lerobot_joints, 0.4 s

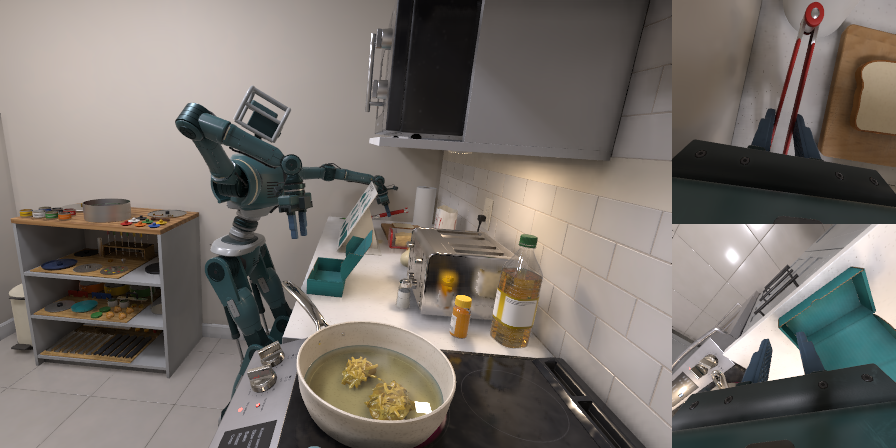R joints 0 132 -5 119 -60 59 -142, 376 -389 180, 17 -4 -98, 26 97 1, 36. L joints 92 67 -102 45 -80 61 -10, 534 662 57, 36 12 -93, 23 -97 -3, 25. Torso joints 424. Base. Camera 743 -1353 470, -25 94 -24, 96 27 6
{"right_j1.pos": -0.2, "right_j2.pos": 132.2, "right_j3.pos": -5.2, "right_j4.pos": 119.4, "right_j5.pos": -59.7, "right_j6.pos": 58.6, "right_j7.pos": -142.3, "right_grip.pos": 32, "left_j1.pos": 91.7, "left_j2.pos": 66.6, "left_j3.pos": -102.3, "left_j4.pos": 44.7, "left_j5.pos": -79.9, "left_j6.pos": 60.8, "left_j7.pos": -10.1, "left_grip.pos": 23, "t1.pos": 424.4, "forward.pos": 0.0, "left.pos": 0.0, "turn_left.pos": 0.0}

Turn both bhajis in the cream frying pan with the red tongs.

{"right_j1.pos": 0.0, "right_j2.pos": 132.2, "right_j3.pos": -5.2, "right_j4.pos": 119.3, "right_j5.pos": -59.6, "right_j6.pos": 58.8, "right_j7.pos": -142.4, "right_grip.pos": 32, "left_j1.pos": 102.6, "left_j2.pos": 67.8, "left_j3.pos": -108.0, "left_j4.pos": 47.7, "left_j5.pos": -82.0, "left_j6.pos": 72.2, "left_j7.pos": -8.0, "left_grip.pos": 22, "t1.pos": 423.6, "forward.pos": 0.0, "left.pos": -0.1, "turn_left.pos": 0.0}
